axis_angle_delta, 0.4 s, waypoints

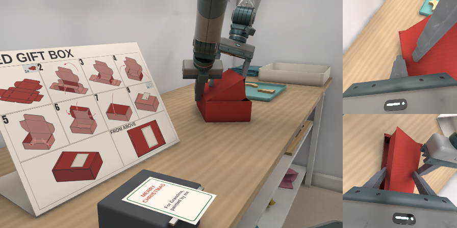R 561 -19 95, 13 30 -94, 86 44 26, 94. L 650 17 56, 27 -53 -81, -89 -45 -1, 0. Base. Camera 299 1039 315, 39 -87 -29, -91 -41 0

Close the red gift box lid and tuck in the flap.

right position: -0.3 -0.2 -1.5; rotation: -0.43 0.90 -0.02 3.4; gripper: 9.1
left position: -0.2 -0.1 -0.1; rotation: -0.25 0.76 -0.60 0.5
base: 0.0 0.0 0.0
